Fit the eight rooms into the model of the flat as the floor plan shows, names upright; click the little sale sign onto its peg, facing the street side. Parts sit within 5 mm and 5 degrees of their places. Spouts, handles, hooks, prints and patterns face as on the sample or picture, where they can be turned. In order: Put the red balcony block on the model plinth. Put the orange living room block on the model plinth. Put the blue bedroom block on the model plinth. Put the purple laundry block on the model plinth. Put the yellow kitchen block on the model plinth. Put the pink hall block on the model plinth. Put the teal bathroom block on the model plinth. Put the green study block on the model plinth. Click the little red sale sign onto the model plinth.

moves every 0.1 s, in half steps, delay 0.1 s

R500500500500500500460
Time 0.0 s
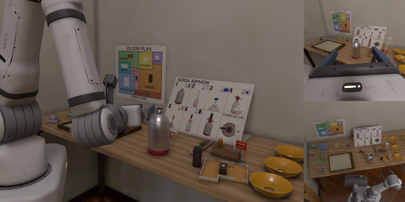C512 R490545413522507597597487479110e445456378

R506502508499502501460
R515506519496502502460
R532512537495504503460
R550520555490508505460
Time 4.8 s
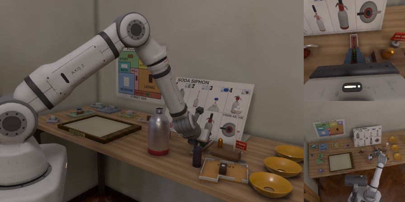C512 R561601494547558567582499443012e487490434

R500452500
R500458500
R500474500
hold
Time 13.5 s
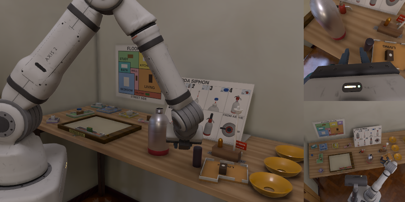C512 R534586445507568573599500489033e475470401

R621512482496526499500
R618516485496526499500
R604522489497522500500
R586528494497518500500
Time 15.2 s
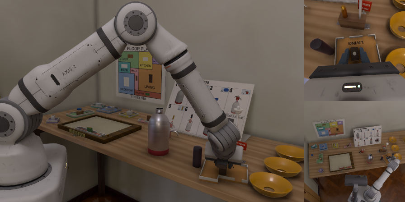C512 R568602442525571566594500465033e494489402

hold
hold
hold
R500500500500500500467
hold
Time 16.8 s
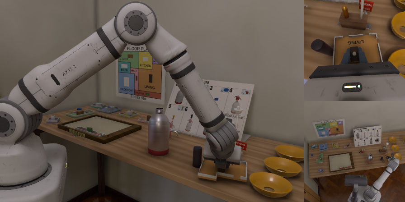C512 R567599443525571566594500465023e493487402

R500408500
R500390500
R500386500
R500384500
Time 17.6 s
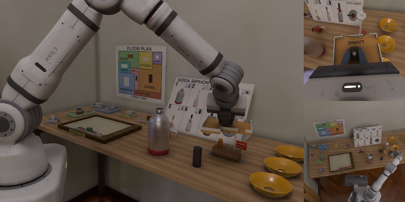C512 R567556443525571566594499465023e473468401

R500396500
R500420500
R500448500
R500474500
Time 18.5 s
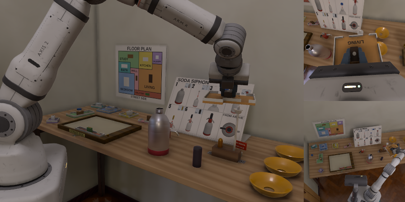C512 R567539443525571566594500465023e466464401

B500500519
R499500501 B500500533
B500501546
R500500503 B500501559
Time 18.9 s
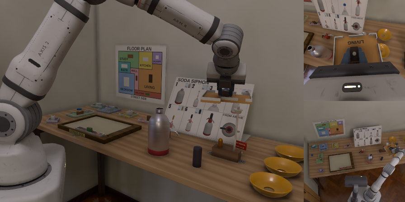C512 R565539449522571567595500469023e466464403

R500500503 B500502571
R498498504 B501503582
B501504592
B501505600
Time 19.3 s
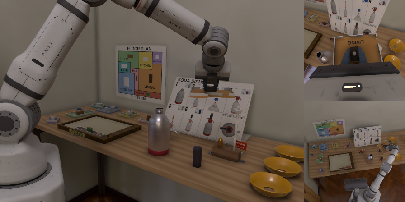C512 R556539471513571569598500483023e465464410

R500500500 B501507606
B502510610
B501511612
R499498498500498500500 B500513612
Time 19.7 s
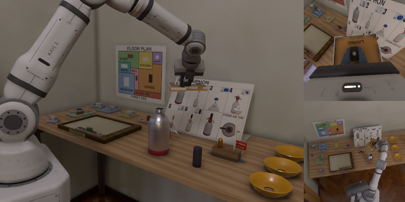C512 R532539509494571570600500509023e460464427

B500517608
B499519604
B498521601
B499526592
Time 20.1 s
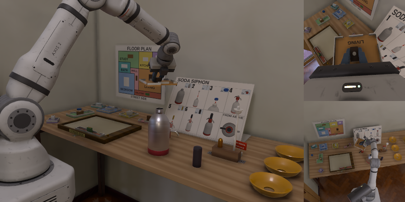C512 R505539534477571567595500533023e455464437

R500502502 B499528584
B498530580
B499533568
B499535562
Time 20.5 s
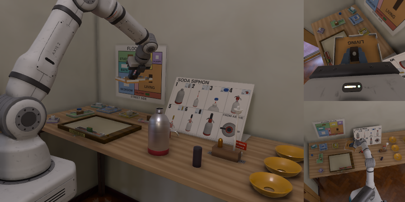C512 R477539552465571561586499550023e446464447

B500536558
R500500498 B501537551
R502500498500502500500 B503538544
R502498498 B504539534
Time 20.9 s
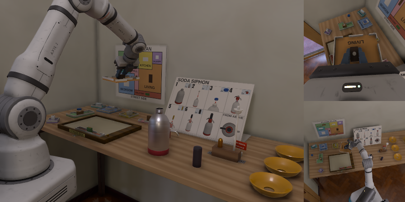C512 R458539558458571556580500561023e439464451

B507539517
R504500499 B513540504
R502498498 B523540496
B532539487
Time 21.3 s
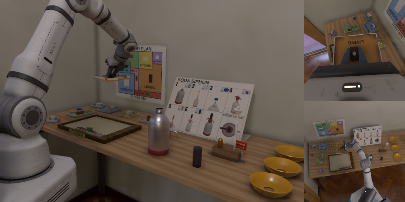C512 R449538563455571554576499565023e437464454

B539538483
R502500498 B545538482
B549537481
B551536481
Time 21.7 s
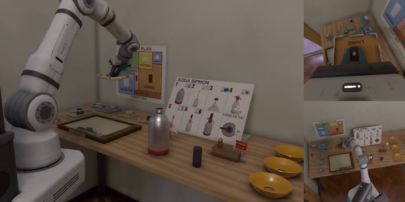C512 R452539578455571554576499565023e439464467

B551536481
B549535481
B544535481
B537535481
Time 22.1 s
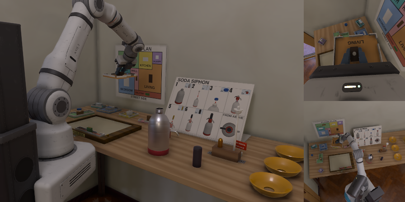C512 R457539596455571554576500565023e444464485

B529534481
B519534481
hold
hold
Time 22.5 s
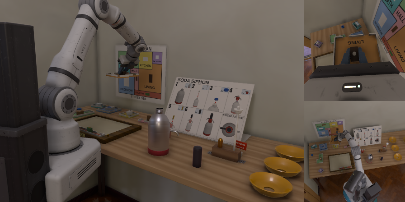C512 R459539604455571553576500565023e446464495

hold
hold
hold
hold
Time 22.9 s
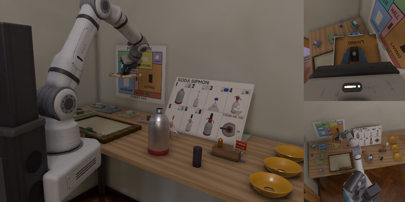C512 R463539603456571555578500563023e448464495

hold
hold
hold
hold
B500500500 E493501
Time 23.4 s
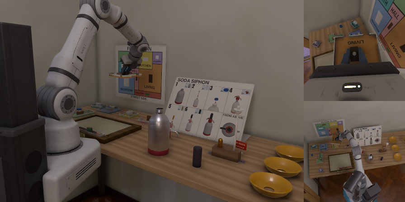C512 R463539602456571555578500563023e448464494

E471506
E439512
E409518
R504502502 E396521
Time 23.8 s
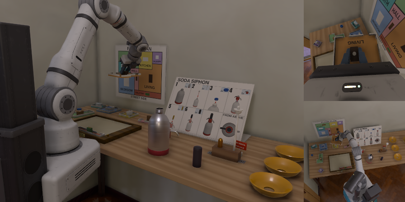C512 R462538602456571555578499563023e447464494

R502498498 E405519
R502498498 E435513
hold
hold
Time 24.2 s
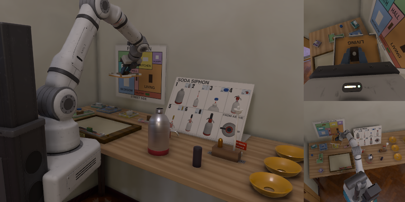C512 R463539602456571555578500563023e448464494

hold
hold
hold
hold
R498498494500496500500
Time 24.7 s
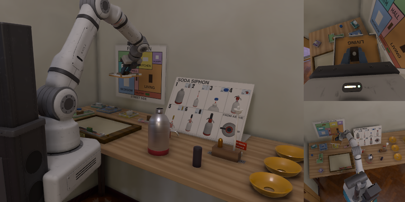C512 R463539603456571555578500563023e448464495

R496500487500490500500
R491512473500480500500
R485526463500470500500
R483534455500464500500
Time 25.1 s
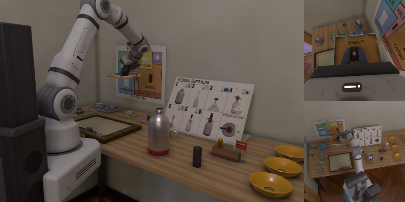C512 R461541598449571549569499572023e449465495

R484536451500460500500
R483538449500460500500
R481540449501458502500
R481538449500458500500
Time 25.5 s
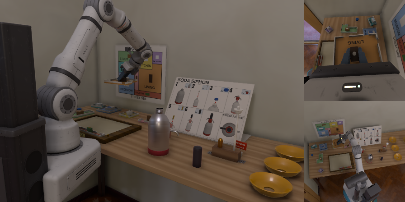C512 R458548589439571536550499587023e451466496

R483538449500458500500
R485538448498460501500
R485538448498460501500
R485538448500460500500
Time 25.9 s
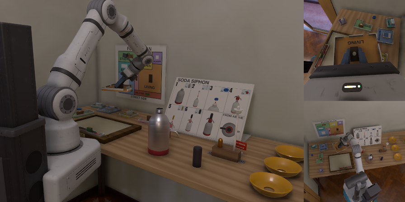C512 R455556579431571517523500597023e453469500

R483538449500458500500
R485538448500458500500
R487540448498460501500
R487538448500460500500
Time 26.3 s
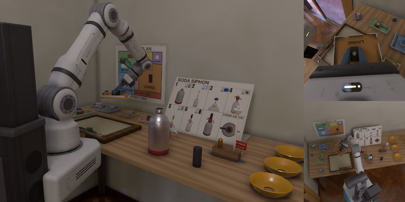C512 R452564569429571497495499600023e454472503

R487538449500460500500
R487538449500458500500
R487540449498458501500
R487538449500460500500
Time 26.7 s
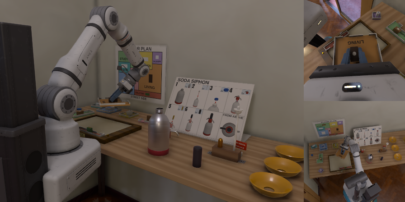C512 R449572558433570477467499594023e454474507

R489538449500460500500
R491538448500460500500
R489538449500458500500
R489542449499460498500
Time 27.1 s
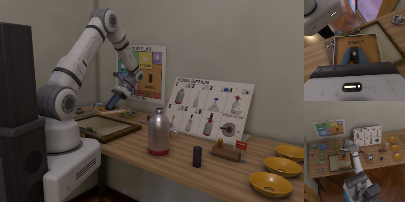C512 R447580547443570457439499579023e452476511

R490544451499460498500
R494548456500464500500
R494546464500470500500
R497540478500482500500
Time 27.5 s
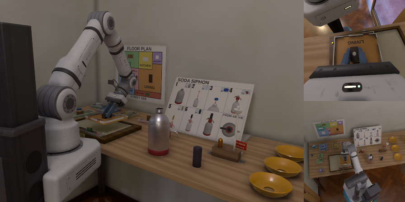C512 R445590538456570444421500562023e449479515

R497532492
R500522500
R501512502
R500504500
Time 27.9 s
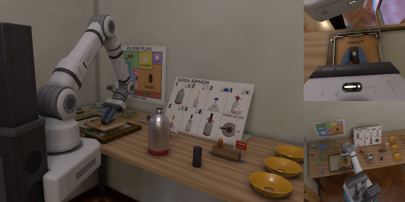C512 R445595537458570443419500559023e449481517

hold
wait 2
R500502500
R498506501
R498512501
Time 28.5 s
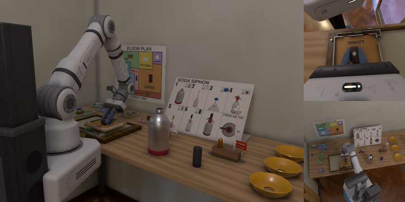C512 R445595537458570443419500559023e449481517

R498516501
R500518500
R500516500
R501512496
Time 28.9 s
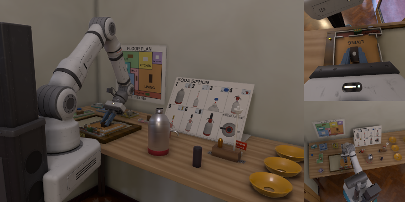C512 R445599537458570443419500559023e450484519

R501510491
R502508493
R501506497
hold
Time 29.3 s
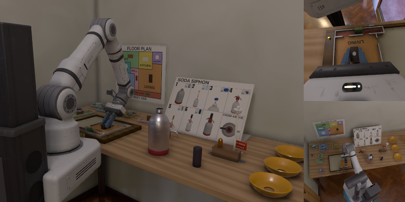C512 R445601536458570443419500559023e450484520

hold
R502500499500500500500
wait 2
R501500497500500500510
R501500497500500500508
hold
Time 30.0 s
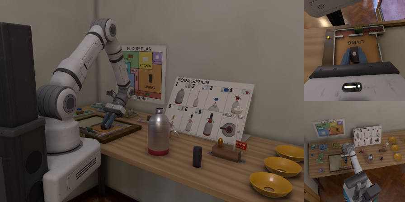C512 R445601536458571443419500559023e450484520

R500500500
hold
hold
R498474501
R499450503500498500500
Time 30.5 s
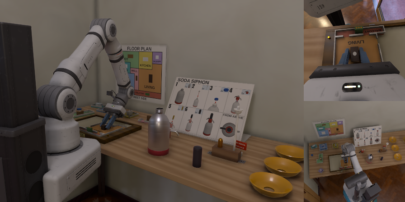C512 R445601536458571443419500559031e450485520

R499436509500492500500
R499442515498484501500
R499460528498472501500
R498478537498464501519
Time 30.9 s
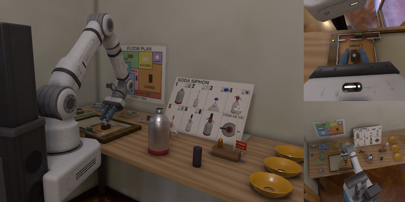C512 R445589538463570440415500553031e446479516

R497492541498460501500
R498496543498458501500
R499500540498458501500
R498502543496458501500
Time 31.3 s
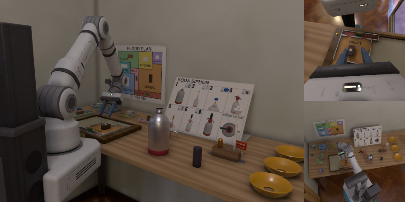C512 R445587547481570431404500527050e439484523

R499502542496460501500
R498500545498460501500
R499500542498460501500
R498502545497458499500
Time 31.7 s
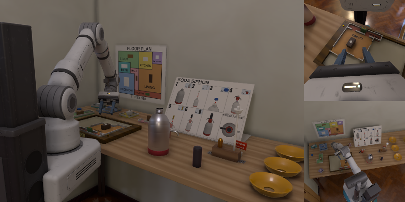C512 R444588556500568427400500499050e433490528

R500502544497458499500
R498502545500460500500
R498500545500460500500
R499502547497460499500
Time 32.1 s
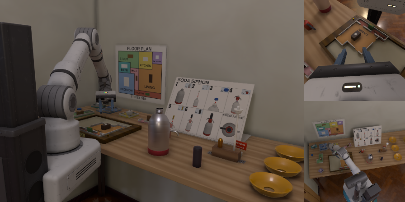C512 R444588564519567428403500474050e428494531

R499502549497458499500
R499502549497458499500
R499500547499458498500
R498502549499460498500
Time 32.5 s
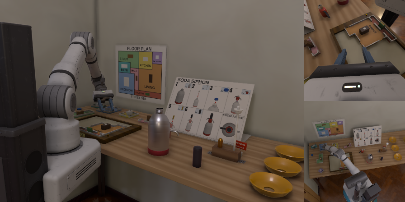C512 R444588575541565437417499445050e420499535

R498500551499460498500
R498502549497460499500
R498500549499458498500
R496502550499458498500
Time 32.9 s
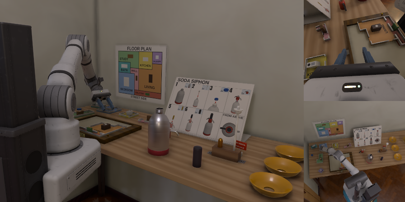C512 R444589585558564450435499424050e415502536

R496500552499458498500
R496502552499460498500
R496500552499460498500
R494502553499458498500
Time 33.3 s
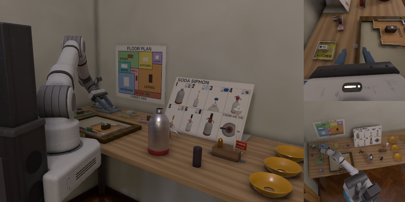C512 R443589594569563466456499410050e412502536

R492500553499458498500
R494500553499458498500
R494500553501460497500
R492502553501460497500
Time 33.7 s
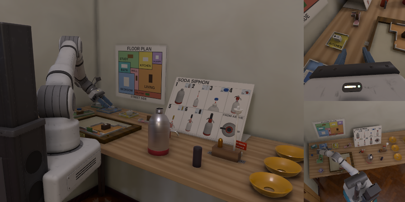C512 R442589605577562486483499401050e409503536

R491502554501458497500
R492500553499458498500
R491500554500458500500
R490500552502460499500
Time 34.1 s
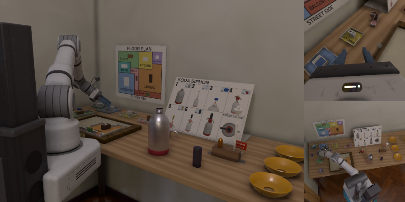C512 R440589615579561509512499401050e407502535

R490500552501460497500
R490500552501458497500
R489502554501458497500
R488500553502460499500
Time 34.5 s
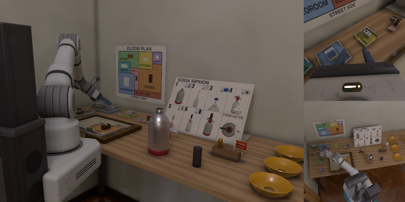C512 R438590626574560531539499408050e407500534

R486500553502460499500
R486502551502458499500
R486504551502458499500
R487506551502460499500
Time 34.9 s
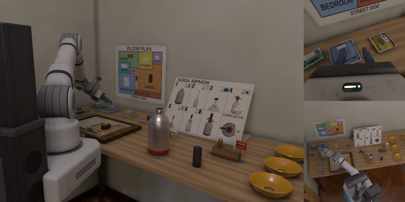C512 R435590637563559551563499423050e409499534

R488506546502464499500
R489510537502468499500
R491514524502478499500
R497520511502488499500
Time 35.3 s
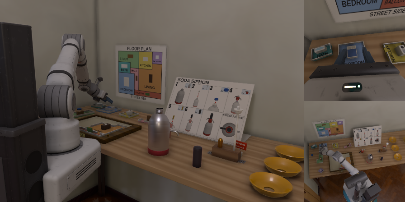C512 R433591646549558566581499441050e412500535

R497518505
R501512502
R500504500
hold
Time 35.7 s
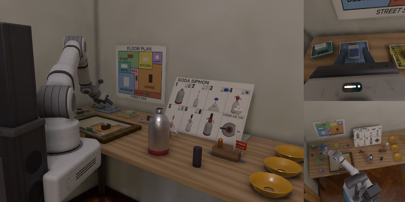C512 R432595648545557568584499445050e413503536

hold
hold
R501514508
R503528514
R505538515
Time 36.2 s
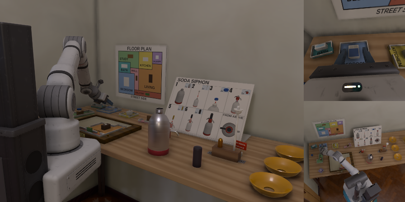C512 R432597649545557568584499445050e413505538

R504534511
R503524508
R501516504
hold
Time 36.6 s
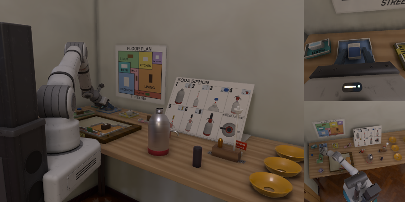C512 R433603651545557568584499445050e413510540

hold
R500500500
R500500500500500500460
R500500500500500500460
R500500500500500500460
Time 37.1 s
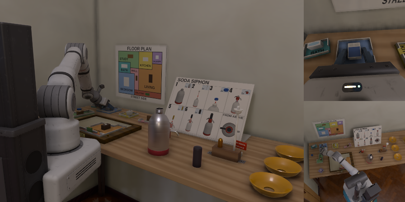C512 R433603651545557568584499445050e414510540

R500500500500500500460
hold
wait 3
R500482500
R500466500
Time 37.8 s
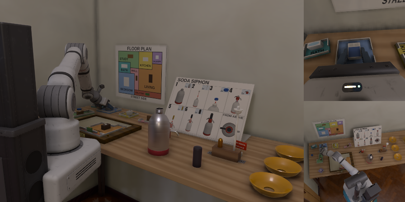C512 R433603651545557568584499445040e414510540

R500452500
R499456498
R500472500
hold
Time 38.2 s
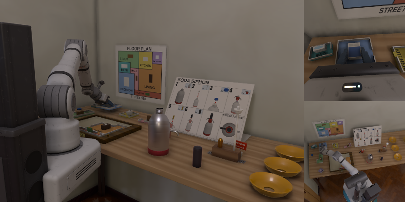C512 R433596651545557568584499445040e414506538

R500498500
hold
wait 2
R496494489
R492490471
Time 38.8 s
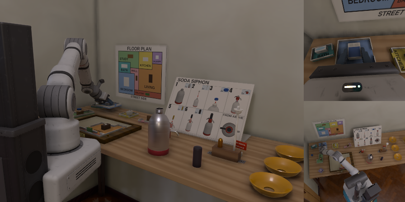C512 R433595651545557568584499445040e414504537

R482486441500502500500
R475488413
R469490394
R468492386500502500500
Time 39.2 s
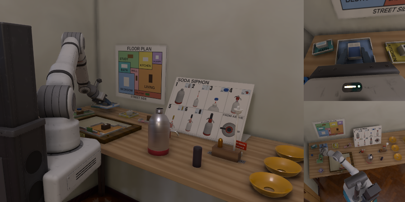C512 R430593638546557568583499445040e411493530

R468492384
R469492382500504500500
R469492382
R467492382
